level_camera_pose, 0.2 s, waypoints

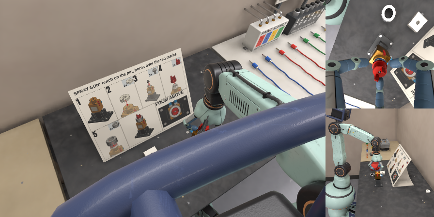R 154 618 352, 0 100 0, -59 0 81, 49, tips 0 -34 135, 27 16 133, -27 16 133. Camera 772, 2 82 57, 100 -2 0
R538655338500600500441500581049t500500500i500500500m500500500

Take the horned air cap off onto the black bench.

R538655338500600500441500581042t500503498i496498500m504498500
